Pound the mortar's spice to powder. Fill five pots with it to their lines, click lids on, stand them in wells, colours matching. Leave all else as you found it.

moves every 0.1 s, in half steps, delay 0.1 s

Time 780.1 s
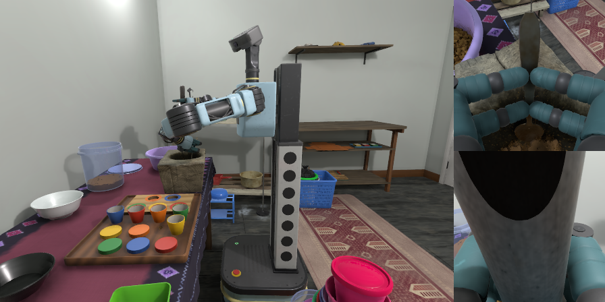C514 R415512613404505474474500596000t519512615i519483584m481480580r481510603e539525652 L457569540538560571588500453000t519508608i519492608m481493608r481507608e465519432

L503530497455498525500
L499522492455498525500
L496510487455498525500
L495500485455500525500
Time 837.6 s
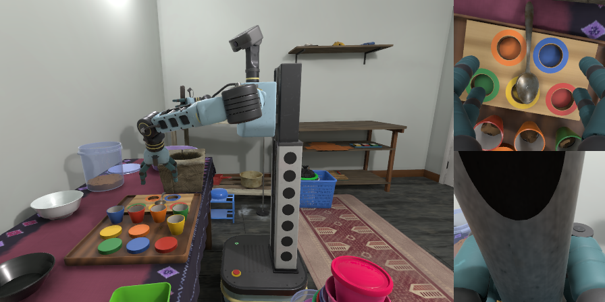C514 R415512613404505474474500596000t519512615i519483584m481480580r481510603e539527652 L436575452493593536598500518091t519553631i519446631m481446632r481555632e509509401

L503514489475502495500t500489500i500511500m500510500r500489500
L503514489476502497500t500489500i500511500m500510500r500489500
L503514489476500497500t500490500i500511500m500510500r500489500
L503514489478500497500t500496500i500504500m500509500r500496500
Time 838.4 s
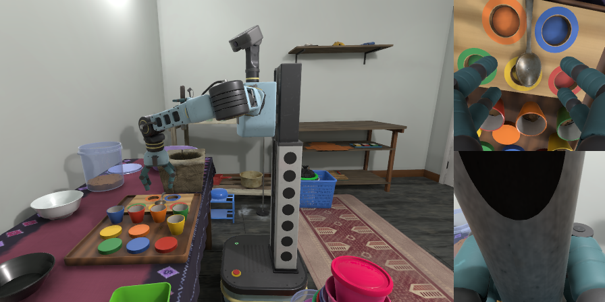C514 R415512613404505474474500596000t519512615i519483584m481480580r481510603e539527652 L436580448498599510599500517059t519537631i519462631m481462632r481538631e501506403

L503514489476502497500
L503514489478502497500t500501500
L501510491484500497500
L503504495491500499500
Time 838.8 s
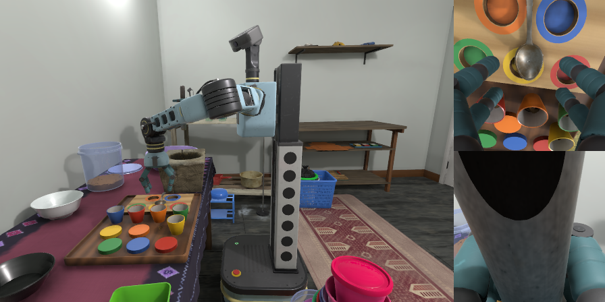C514 R415512613404505474474500596000t519512615i519483584m481480580r481510603e539527652 L436583447501600498599500516058t519537631i519463631m481463632r481537631e496506405

hold
hold
hold
L503524495t500497500i500503500m500503500r500497500
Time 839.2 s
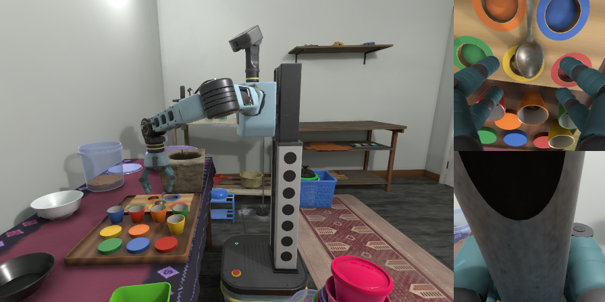C514 R415512613404505474474500596000t519512615i519483584m481480580r481510603e539527652 L436583447501600496599500516058t519537631i519463631m481463632r481538631e496505405

L503548495498502501500t500496500i500505499m500505499r500495499
L504558494t500498500i500502500m500503500r500497500
L503554495498502501500t500496500i500506499m500506499r500494499
L503544497t500501500i500499500m500500499r500499500
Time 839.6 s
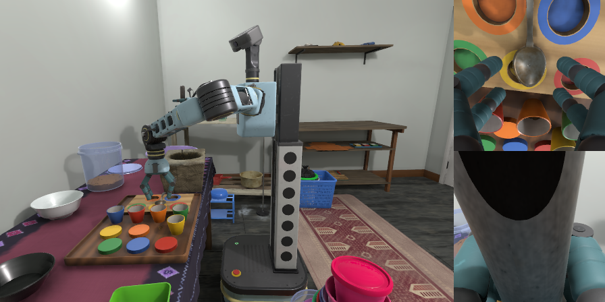C514 R415512613404505474474500596000t519512615i519483584m481480580r481510603e539527652 L436591446501600495599500515051t519534631i519466631m481466631r481534631e493507406

L503536497t500501500i500499500m500499500r500501500
L503522497t500501500m500498500r500502500
L503512497
hold
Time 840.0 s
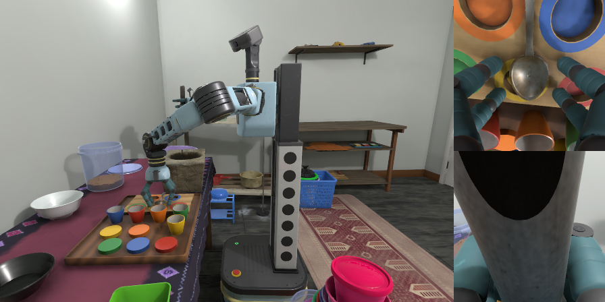C514 R415512613404505474474500596000t519512615i519483584m481480580r481510603e539527652 L436596446501600495599500515052t519534631i519466631m481466631r481534631e492508407

hold
hold
Lt500488500i500512500m500512500r500488500
hold
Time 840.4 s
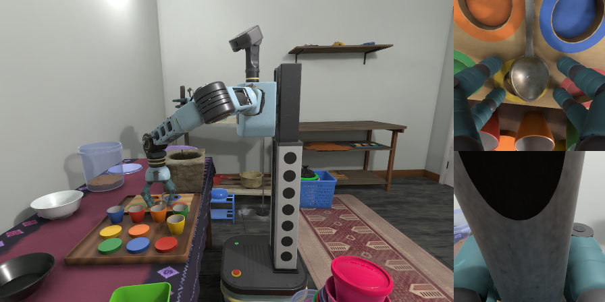C514 R415512613404505474474500596000t519512615i519483584m481480580r481510603e539527652 L436596446501600495599500515050t519533631i519467631m481467631r481533631e492508407

Lt500488500i500512500m500512500r500488500
Lt500488500i500512500m500512500r500488500
Lt500498499i500503499m500503499r500497499
Lt500496498i500507498m500506498r500495498
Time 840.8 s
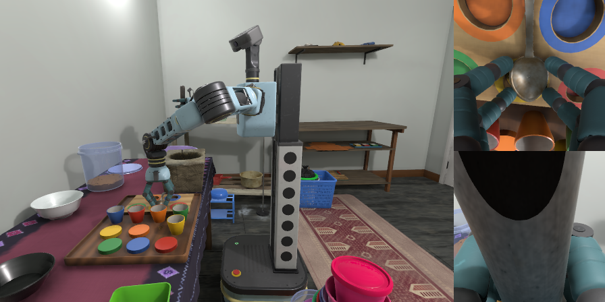C514 R415512613404505474474500596000t519512615i519483584m481480580r481510603e539527652 L436595446501600495599500515029t519522632i519477632m481479632r481521632e492508407

Lt500493497i500512496m500510496r500490496
Lt500492497i500513496m500511496r500489496
L504500499
Lt500494498i500510497m500509497r500491497
